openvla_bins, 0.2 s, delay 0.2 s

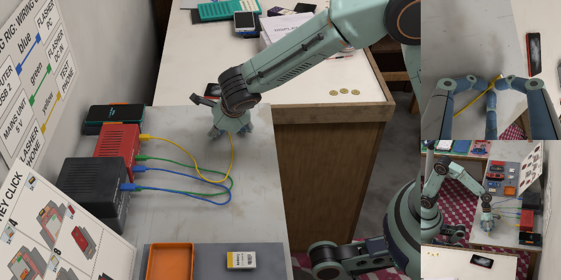R 42 -35 1119, -7 27 96, 75 -62 23, 15, tips 0 -15 132, 14 8 133, -13 9 133. Camera 1535, -5 -74 -67

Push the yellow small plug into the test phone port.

128 128 128 128 128 128 9 128 133 127 124 126 127 131 126 128
